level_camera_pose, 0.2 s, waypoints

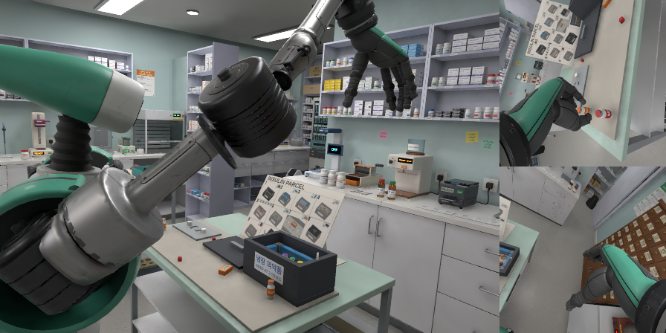R 237 -33 670, 0 100 0, 93 0 38, 96, tips 15 -12 123, 21 106 124, 4 106 125, -13 107 122, -28 104 102. L -411 414 1357, 9 94 32, -99 5 14, 11, tips 15 -28 125, 15 -65 126, 6 -43 74, -9 -40 66, -21 -39 60. Base. Camera 523, 1 15 99, 100 -4 0
R559492417500600500593500538096t500500500i500500500m500500500r500500500l500500500 L397603589509594532401505514011t500500500i500500500m500500500r500500500l500500500 B500500500

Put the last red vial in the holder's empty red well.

L395604591509594533401504514012i500501500
